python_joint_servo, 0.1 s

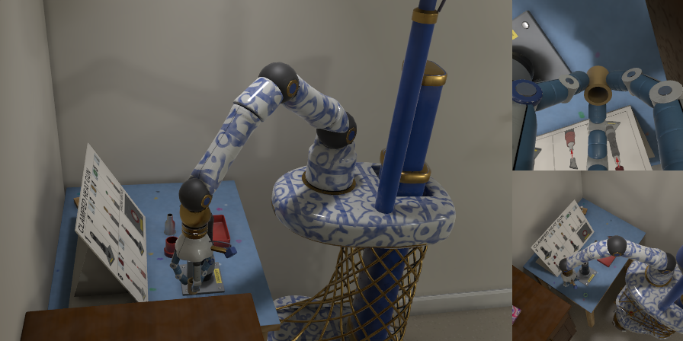R joints -38 47 1 88 -2 45 4, 470 330 89, 0 -1 -100, 80 60 0, 21, tips 0 -17 146, 15 9 147, -17 10 146. Torso joints 523. Base. Camera 528 1419 1026, -15 -86 -49, -99 13 7
arm.servo_j([-0.666, 0.829, 0.025, 1.528, -0.041, 0.789, 0.069])
arm.gripper.move(0.021)
arm.move_thumb(0.000, -0.017, 0.146)
arm.move_index(0.015, 0.009, 0.147)
arm.move_middle(-0.017, 0.010, 0.146)
torso.move(0.523)
base.move(0.000, 0.000, 0.000)

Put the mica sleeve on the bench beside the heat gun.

arm.servo_j([-0.668, 0.907, 0.014, 1.515, -0.033, 0.711, 0.101])
arm.gripper.move(0.006)
arm.move_thumb(0.000, -0.010, 0.143)
arm.move_index(0.005, 0.003, 0.142)
arm.move_middle(-0.007, 0.005, 0.141)
